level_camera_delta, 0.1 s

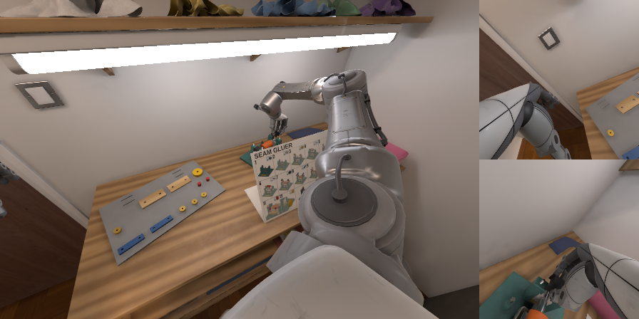R 206 504 811, 0 100 0, 72 0 70, 21, tips 16 32 134, 25 69 135, 6 70 136, -11 64 131. L -512 294 225, 0 100 0, 70 0 -72, 104, tips 9 10 133, 25 -112 135, 6 -113 135, -11 -113 131. Base. Head -44 41. Camera 654, 0 66 75, 100 0 0

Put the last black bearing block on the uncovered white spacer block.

R499501500500500500485t502531488i497481493m499487495r500500500 L500499499500500500500 B500500500
